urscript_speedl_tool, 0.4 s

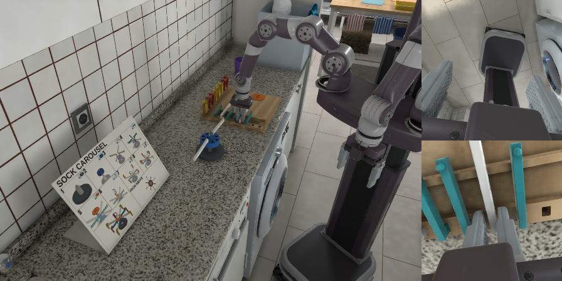R 155 931 1452, 0 100 0, 92 0 -39, 17. L 443 691 771, 0 100 0, -60 0 80, 94. Base. Camera 971, 0 59 80, 100 0 0

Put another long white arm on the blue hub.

speedl(in_tool([-0.001, 0.001, 0.001, 0.00, 0.00, 0.00]), a=5) # right
rq_move(244) # right
speedl(in_tool([0.000, 0.000, 0.000, 0.00, 0.00, 0.00]), a=5) # left
rq_move(0) # left
set_base([0.000, 0.000, 0.000])
